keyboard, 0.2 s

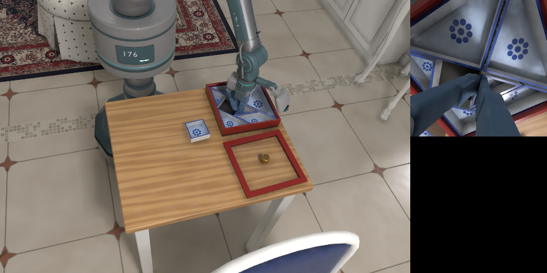R 217 983 828, 1 100 0, 87 -1 -49, 2. Base. Camera 1007, 8 81 58, 100 -9 0

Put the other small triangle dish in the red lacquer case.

> d1 x2
